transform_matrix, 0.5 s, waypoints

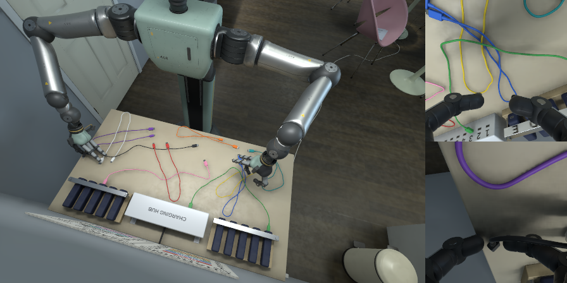R 534 -399 9, 43 5 -90, 1 100 7, 19, tips 0 -22 133, 23 98 133, 0 15 130, -23 102 129. L 465 439 138, 20 -15 -97, 63 78 1, 25, tips 0 23 129, 23 -103 129, 0 -20 131, -23 -103 129. Base. Camera 768 305 966, -46 -8 -89, -26 96 5
right matrix: -0.904 0.012 0.426 0.534 0.039 0.998 0.055 -0.399 -0.425 0.066 -0.903 0.009; gripper: 0.019; thumb: 0.000 -0.022 0.133; index: 0.023 0.098 0.133; middle: 0.000 0.015 0.130; ring: -0.023 0.102 0.129
left matrix: -0.750 0.631 0.197 0.465 0.612 0.776 -0.154 0.439 -0.250 0.005 -0.968 0.138; gripper: 0.025; thumb: 0.000 0.023 0.129; index: 0.023 -0.103 0.129; middle: 0.000 -0.020 0.131; ring: -0.023 -0.103 0.129
base: 0.000 0.000 0.000

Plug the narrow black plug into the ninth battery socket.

right matrix: -0.904 0.011 0.428 0.533 0.038 0.998 0.055 -0.399 -0.426 0.066 -0.902 0.005; gripper: 0.014; thumb: 0.000 -0.017 0.129; index: 0.023 0.103 0.128; ring: -0.023 0.103 0.129
left matrix: -0.750 0.631 0.197 0.464 0.612 0.776 -0.154 0.439 -0.251 0.005 -0.968 0.138; thumb: 0.000 0.022 0.129; ring: -0.023 -0.103 0.128
